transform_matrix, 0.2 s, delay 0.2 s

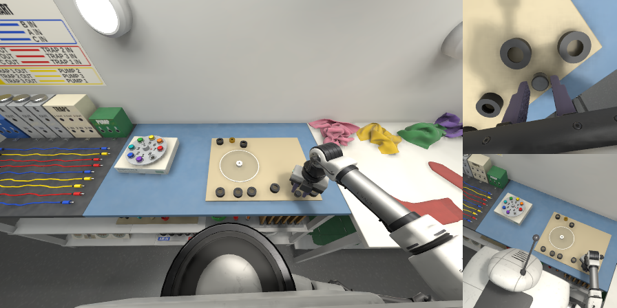R 519 -280 35, -1 0 -100, -53 -85 0, 31. Base. Head -2 50. Camera 247 -3 600, 64 -2 -76, -3 -100 0
matrix: 0.850 -0.526 -0.007 0.519 -0.526 -0.850 0.000 -0.280 -0.005 0.004 -1.000 0.035; gripper: 0.031
base: 0.000 0.000 0.000
head: -0.033 0.870

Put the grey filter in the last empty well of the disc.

matrix: 0.850 -0.526 -0.006 0.519 -0.526 -0.850 -0.001 -0.280 -0.005 0.004 -1.000 0.026; gripper: 0.018
head: -0.032 0.869
